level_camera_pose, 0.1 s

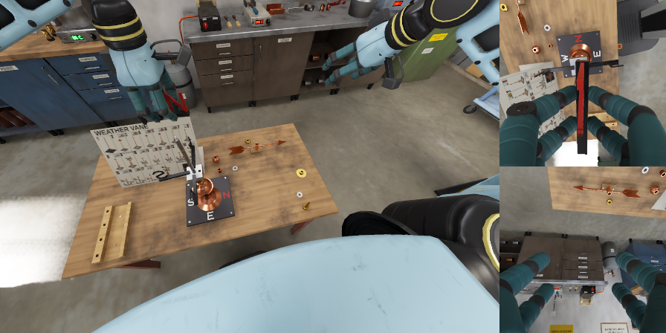R 239 230 442, -21 79 58, -94 0 -34, 65, tips 19 -41 131, 19 41 131, -19 40 131, -19 -40 131. L -187 246 298, 0 100 0, 8 0 -100, 5, tips 19 10 131, 19 -11 131, -19 -11 131, -19 11 131. Base. Camera 783, 0 84 54, 100 0 0
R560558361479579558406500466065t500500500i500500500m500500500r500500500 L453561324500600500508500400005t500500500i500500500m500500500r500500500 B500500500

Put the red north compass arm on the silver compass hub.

Ri500500499 L453562325500600500508500400000t500483492i500531480m500530480r500470481 B484452532
